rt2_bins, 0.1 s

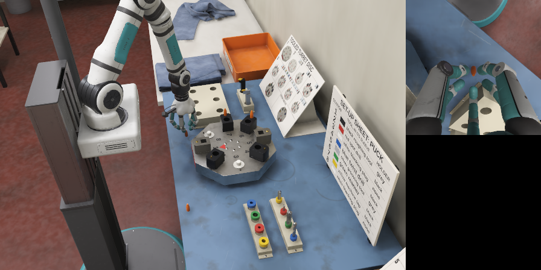R 337 231 58, 0 0 -100, 31 95 0, 35, tips 0 -26 147, 24 -8 147, 15 21 147, -15 21 146, -25 -8 146. Base. Camera 278 -1206 1192, 7 77 -64, 99 -14 -6

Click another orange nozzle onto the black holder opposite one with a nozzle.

0 128 128 122 128 128 128 205 128 131 128 125 129 128 127 126 128 130 126 128 130 129 128 128 128 128
